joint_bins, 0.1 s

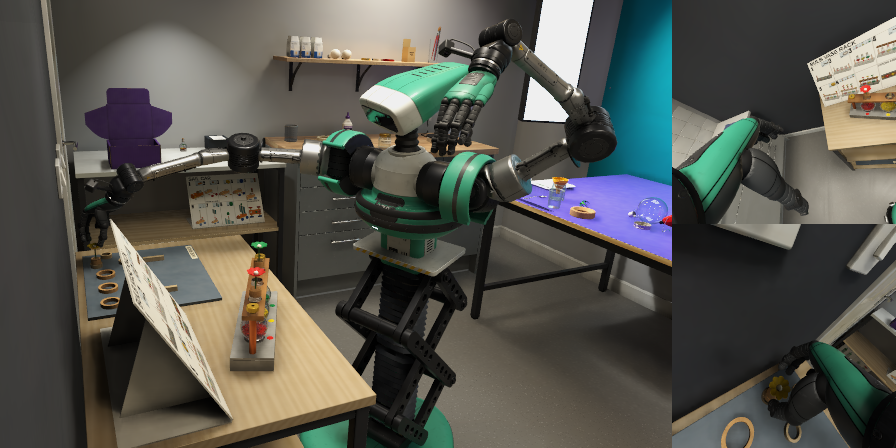R joints 104 53 -116 43 -108 60 -95, 619 -634 93, 20 2 -98, 15 -99 1, 46, tips 16 16 124, 24 78 125, 6 78 126, -10 40 66, -21 39 59. L joints 19 124 34 101 121 -88 28, 370 304 485, 0 0 -100, -100 0 0, 96, tips 15 12 123, 21 -106 124, 4 -106 125, -13 -107 122, -28 -104 102. Torso joints 255. Base. Camera 1289 770 656, -74 -59 -32, -64 77 5

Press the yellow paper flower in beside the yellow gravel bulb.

123 127 128 126 128 124 130 123 128 128 128 128 128 128 128 128 128 128 128 128 128 128 128 128 128 128 128 128 128 128 255 128 128 128 128 128 128 128 128 128 128 128 128 128 128 128 128 128 128 128
